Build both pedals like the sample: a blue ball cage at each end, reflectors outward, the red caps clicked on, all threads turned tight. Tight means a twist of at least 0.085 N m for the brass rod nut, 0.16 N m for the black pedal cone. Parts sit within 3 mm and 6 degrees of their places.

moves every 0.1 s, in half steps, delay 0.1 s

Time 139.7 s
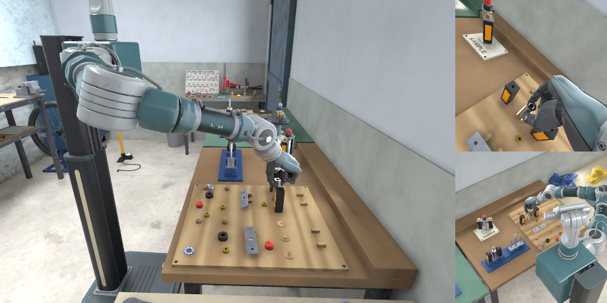C523 R535599416493598518593500536005t515534624i515563625m507544570r490540562l479539556e448526361

hold
Rm500500497r500501497l500500498
hold
R499496503m500500497l500501498
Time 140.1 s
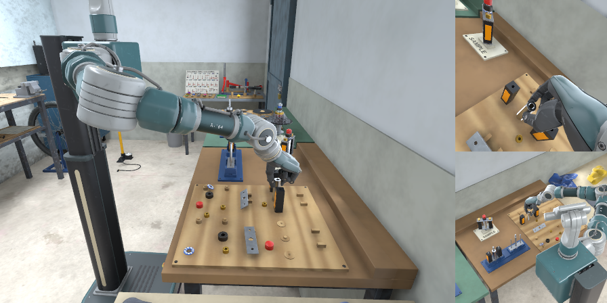C523 R535599416493598518593500536005t515534624i515563625m507544566r490541558l479540553e448526361

hold
Rm500501498r499501499l500501499
hold
hold
R497482503r500502499l500501499
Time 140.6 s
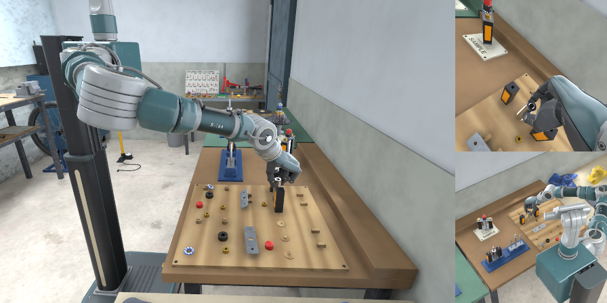C523 R536599416493598518593500536005t515534624i515563625m507545563r490542557l478541551e448525361

R497460503
R494434507
R490416511e490466492
R484406523e488462492
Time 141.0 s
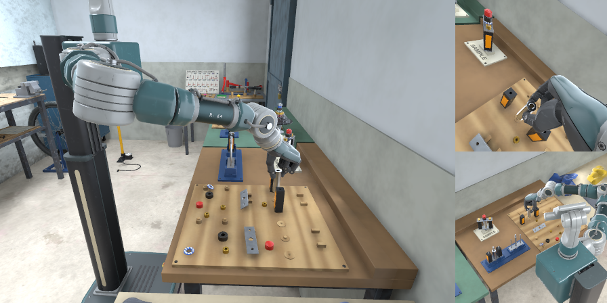C523 R535590417493598518593500536005t515534624i515563625m507545563r490543556l478542551e447523360

R477406535e491462495
R466414551e489468494
R458422561e495472498
R451434571e498472501
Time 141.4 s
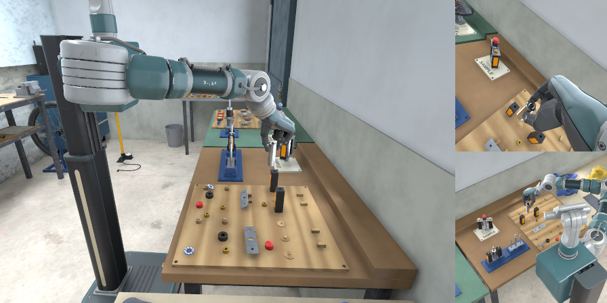C523 R530571424493598518593500536005t515534624i515563625m507545563r490544556l478542550e445515358

R448444577e505470506
R446454582
R445460585
R444468588
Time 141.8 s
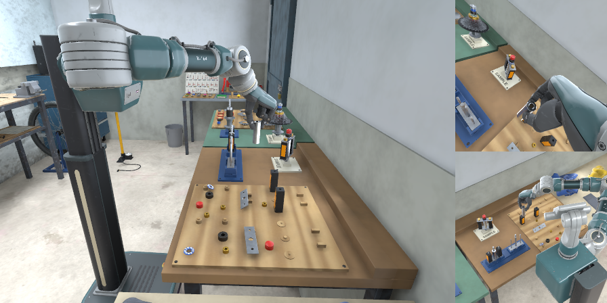C523 R520560440493598518593500536005t515534624i515563625m507545563r490544556l478542550e446509360

R442474589
R441486587
R443496581e534482531
R454510567
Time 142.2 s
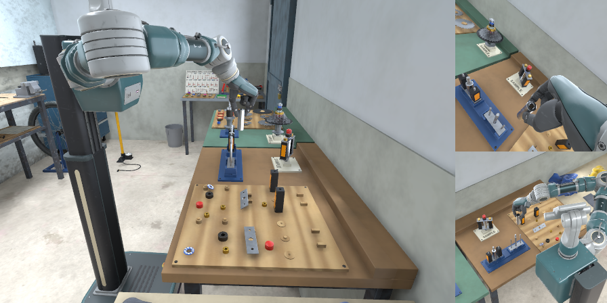C523 R508556458493598518593500536005t515534624i515563625m507545563r490544556l478542550e452505364

R466522551
R478530530
R489528514
R495516504
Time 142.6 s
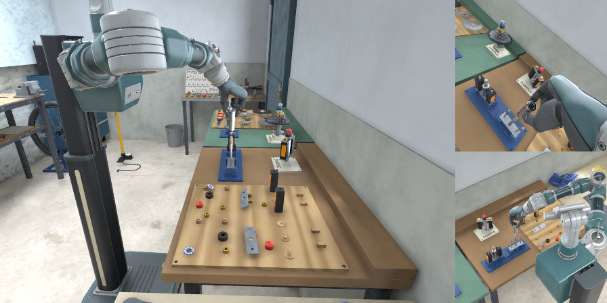C523 R502561466493598518593500536005t515534624i515563625m507545563r490544556l478542550e458505370

hold
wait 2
R499502503
R498504501501500497500
R498508501
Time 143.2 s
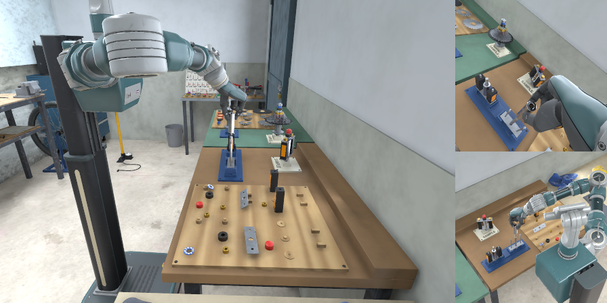C523 R502562467493598518593500536005t515534624i515563625m507545563r490544556l478542550e458506370

R496510502
R497512503
R497512503
R499508503
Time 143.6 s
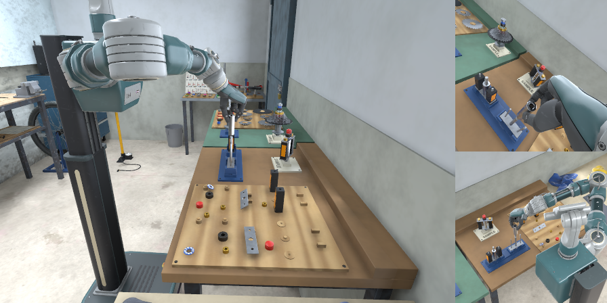C523 R502564466494598519593499536005t515534624i515563625m507545563r490544556l478542550e458507370

R498506501
R498504501
R497506503
R497506503
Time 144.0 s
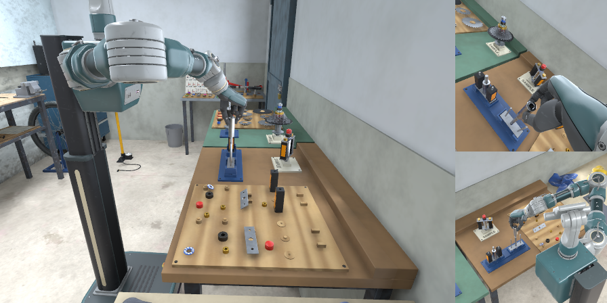C523 R502566466494598519593499536005t515534624i515563625m507545563r490544556l478542550e458508369

R497506503
hold
hold
hold
